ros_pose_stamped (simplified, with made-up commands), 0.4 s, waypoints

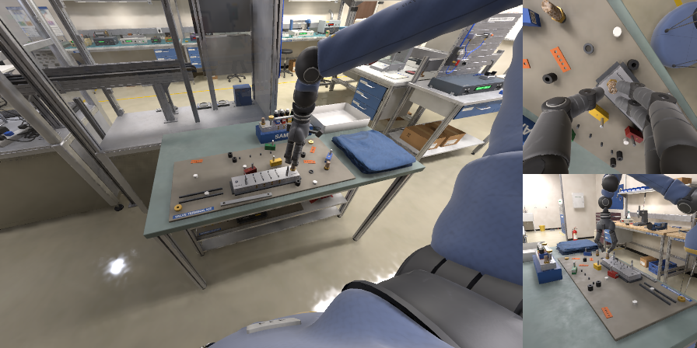R 646 -360 102, 0 0 -100, -67 74 0, 18, tips 0 -21 176, 15 19 178, -15 20 178. Base. Head -19 44. Camera 133 -33 586, 68 -23 -70, -33 -95 0
pose: {position: {x: 0.6462, y: -0.3602, z: 0.1022}, orientation: {x: 0.360, y: -0.933, z: -0.001, w: 0.002}}
gripper: {position: 0.0178}
thumb: {thumb_x: 0.0000, thumb_y: -0.0208, thumb_z: 0.1763}
index: {index_x: 0.0152, index_y: 0.0193, index_z: 0.1777}
middle: {middle_x: -0.0152, middle_y: 0.0197, middle_z: 0.1776}
base: {forward: 0.0000, left: 0.0000, turn_left: 0.000}
head: {pan: -0.332, tilt: 0.766}

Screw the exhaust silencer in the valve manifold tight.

pose: {position: {x: 0.6478, y: -0.3561, z: 0.1021}, orientation: {x: 0.700, y: -0.715, z: 0.001, w: 0.001}}
gripper: {position: 0.0182}
thumb: {thumb_x: 0.0000, thumb_y: -0.0205, thumb_z: 0.1762}
index: {index_x: 0.0152, index_y: 0.0194, index_z: 0.1774}
middle: {middle_x: -0.0152, middle_y: 0.0200, middle_z: 0.1776}
base: {forward: -0.0001, left: -0.0001, turn_left: 0.000}
